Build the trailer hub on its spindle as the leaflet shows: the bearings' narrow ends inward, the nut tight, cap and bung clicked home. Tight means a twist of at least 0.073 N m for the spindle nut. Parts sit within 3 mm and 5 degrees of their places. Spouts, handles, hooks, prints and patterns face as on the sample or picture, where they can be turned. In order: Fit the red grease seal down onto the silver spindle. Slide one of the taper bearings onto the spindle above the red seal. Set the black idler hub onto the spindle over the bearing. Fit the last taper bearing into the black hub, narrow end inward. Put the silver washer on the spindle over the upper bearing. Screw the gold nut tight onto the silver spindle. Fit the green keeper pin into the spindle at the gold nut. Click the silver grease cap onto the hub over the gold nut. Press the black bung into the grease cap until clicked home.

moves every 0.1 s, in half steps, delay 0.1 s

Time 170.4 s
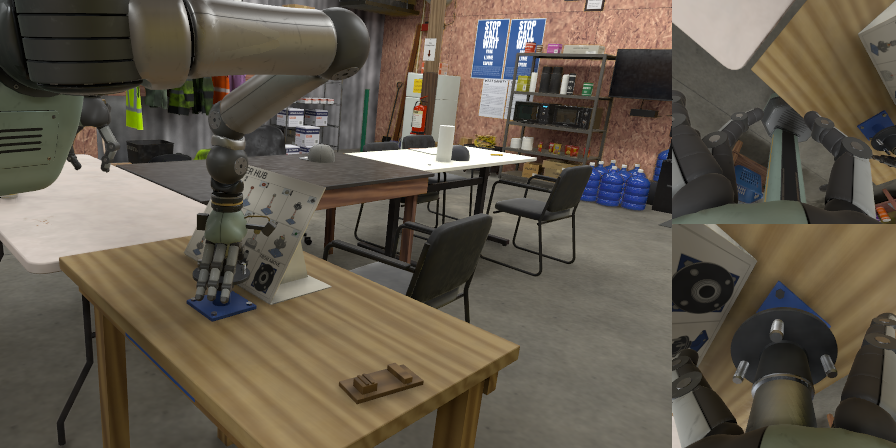C516 R449600492501600502492502400126t500397625i523598633m500601630r477597634e495490450 L361556543500600500599500489047t500533645i523398629m500468647r477398629e295462523

R503444497r500506494
R501410497500500500500r500506494
R500396496503500501500r500507493e504432479
R504398489
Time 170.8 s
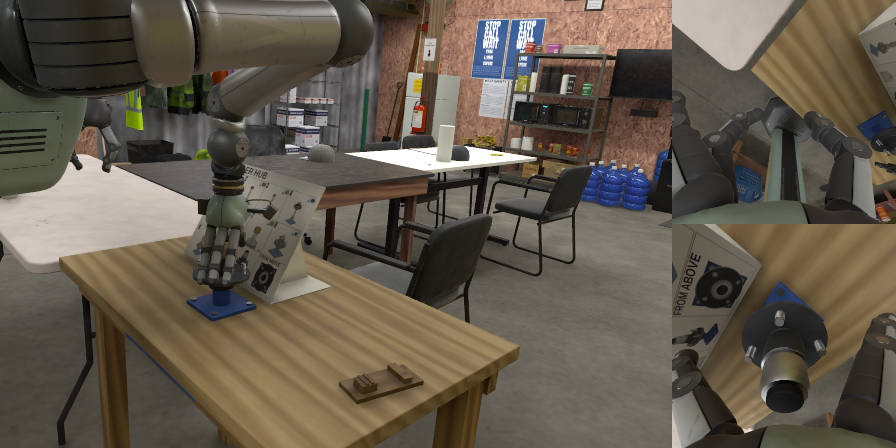C516 R450590492502600501492501400126t500397625i523598633m500601630r477596635e496483448 L361556544500600499599500489047t500533645i523398629m500468647r477398629e294462523

R519406474
R536420458500500500500r500500499
R549438442r500505495
R558448432r500500499e535466415
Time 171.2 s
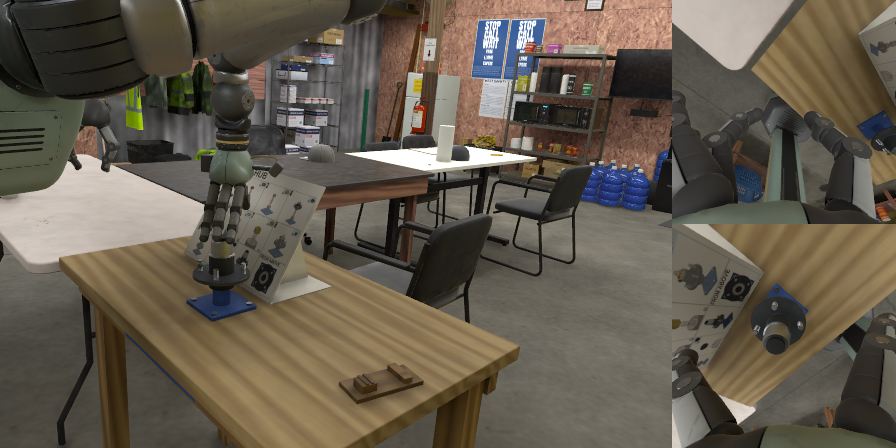C516 R454569487501600502492502400126t500397625i523598633m500601630r477597634e501470438 L361556544500600500599500489047t500533645i523398629m500468647r477398629e294462523

R559454431r500506494e526456410
R552460438r500506494e521466417
R537470454r500507493
R523482473
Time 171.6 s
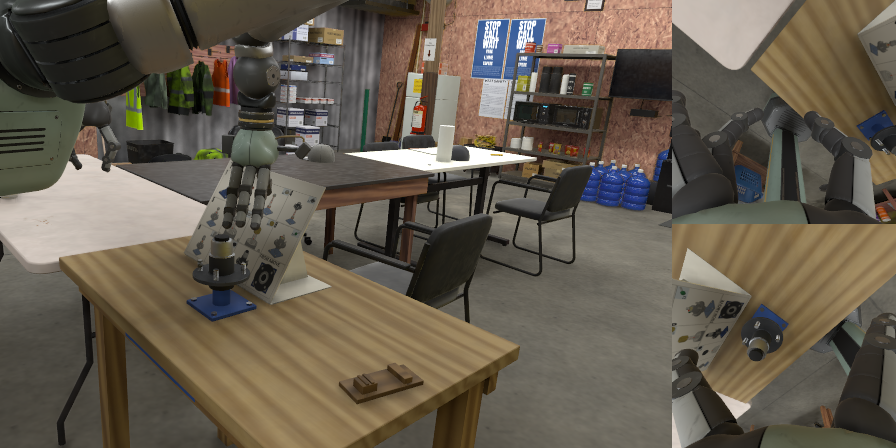C516 R466559472501600502492502400126t500397625i523598633m500601630r477596635e508462417 L361556544500600500599500489047t500533645i523398629m500468647r477398629e295462523

R512492486
hold
Rr500500499
Rr500505495
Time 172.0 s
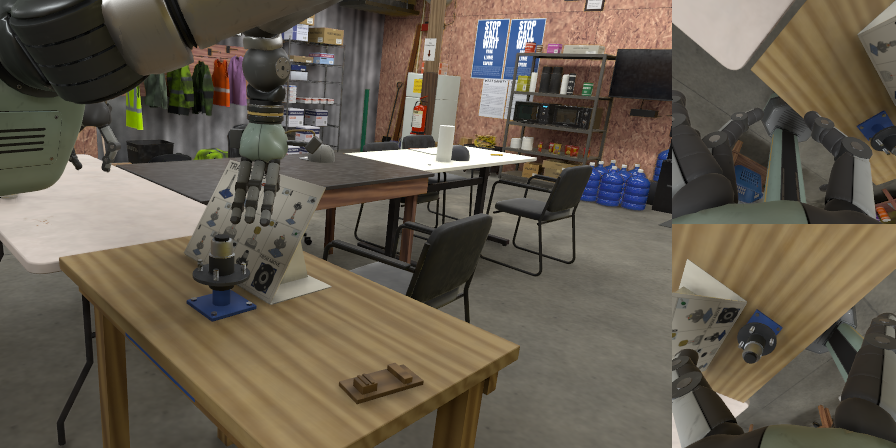C516 R469557469501600502492502400126t500397625i523598633m500601630r477598633e509462412 L361556544500600500599500489047t500533645i523398629m500468647r477398629e295462523

Rr500500499
Rr500506494
Rr500506494
Rr500507493
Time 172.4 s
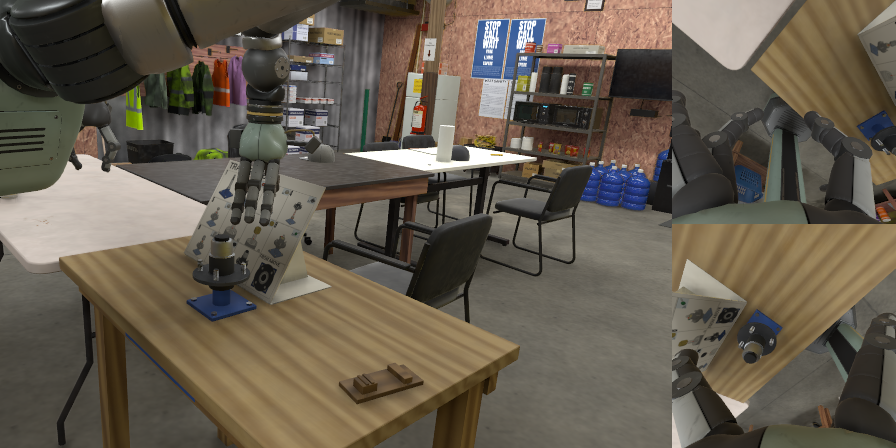C516 R469557469501600502492502400126t500397625i523598633m500601630r477595635e509462412 L361556544500600500599500489047t500533645i523398629m500468647r477398629e295462523

hold
hold
hold
Rr500500499
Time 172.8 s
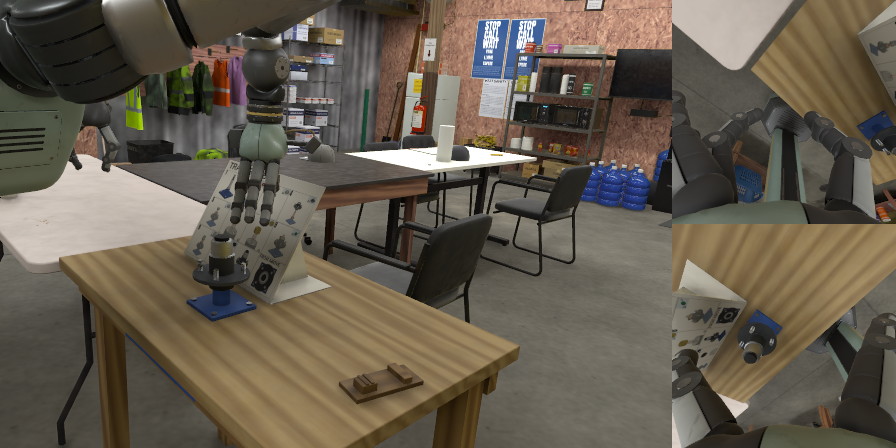C516 R469557469501600502492502400126t500397625i523598633m500601630r477598633e509462412 L361556544500600500599500489047t500533645i523398629m500468647r477398629e295462523

Rr500504495
Rr500500499
Rr500506494
Rr500506494
Rr500507493
hold
hold
Rr500500499
Rr500505495
Rr500500499
Rr500506494
Rr500506494
Rr500507493
hold
hold
Rr500500499
Rr500505495
Rr500500499
Rr500506494
Rr500506494
Rr500507493
hold
hold
Rr500500499
Rr500505495
Rr500500499
Rr500506494
Rr500506494
Rr500507493
hold
hold
Rr500500499
Rr500505495
Rr500500499
Rr500506494
Rr500506494
Rr500507493
hold
hold
Rr500500499
Rr500505495
Rr500500499
Rr500506494
Rr500506494
Rr500507493
hold
hold
Rr500500499
Rr500505495
Rr500500499
Rr500506494
Rr500506494
Rr500507493
hold
hold
Rr500500499
Rr500505495
Rr500500499
Rr500506494
Rr500506494
Rr500507493
hold
hold
Rr500500499
Rr500505495
Rr500500499
Rr500506494
Rr500506494
Rr500507493
hold
hold
Rr500500499
Rr500505495
Rr500500499
Rr500506494
Rr500506494
Rr500507493
hold
hold
Rr500500499
Rr500505495
Rr500500499
Rr500506494
Rr500506494
Rr500507493
hold
hold
Rr500500499
Rr500505495
Rr500500499
Rr500506494
Rr500506494
Rr500507493
hold
hold
hold
Rr500500499
Rr500505495
Rr500500499
Rr500506494
Rr500506494
Rr500507493
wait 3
Rr500500499
Rr500504495
Rr500500499
Rr500506494
Rr500506494
Rr500507493
hold
hold
Rr500500499
Rr500505495
Rr500500499
Rr500506494
Rr500506494
Rr500507493
hold
hold
Rr500500499
Rr500505495
Rr500500499
Rr500506494
Rr500506494
Rr500507493
hold
hold
Rr500500499
Rr500505495
Rr500500499
Rr500506494
Rr500506494
Rr500507493
hold
hold
Rr500500499
Rr500505495
Rr500500499
Rr500506494
Rr500506494
done
